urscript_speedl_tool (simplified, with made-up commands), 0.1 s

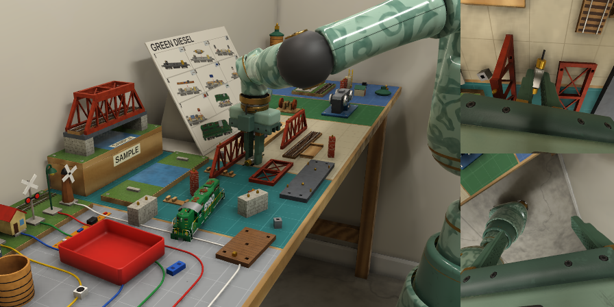R 645 128 1544, 0 100 0, 64 0 77, 110. L 56 407 1079, 0 100 2, 81 1 -58, 14. Base. Camera 421, 0 34 94, 100 0 0

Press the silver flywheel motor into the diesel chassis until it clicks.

right: speedl(in_tool([0.000, 0.000, 0.000, 0.00, 0.00, 0.00]), a=5)
right: rq_move(0)
left: speedl(in_tool([0.000, 0.000, 0.000, 0.00, 0.00, 0.00]), a=5)
left: rq_move(254)
set_base([0.000, 0.000, 0.00])
